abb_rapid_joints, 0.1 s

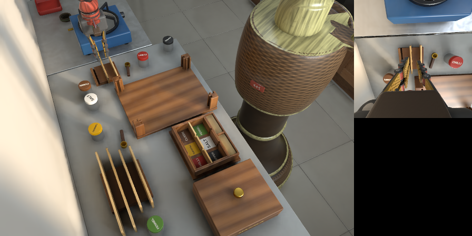R joints 50 49 24 61 1 46 62, 500 -554 109, 0 1 -100, -93 38 0, 22. Torso joints 343. Base. Camera 935 281 917, -42 -40 -82, -69 72 0
MoveAbsJ [49.9,48.7,24.2,61.1,0.7,45.8,61.7], vmax, fine, tool0;
g_MoveTo 22.0;
Set_torso [343.3];
Set_base [0.0,0.0,0.0];

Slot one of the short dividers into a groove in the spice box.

MoveAbsJ [50.7,52.5,23.1,57.7,0.0,46.0,61.3], vmax, fine, tool0;
Set_base [0.1,0.1,0.0];
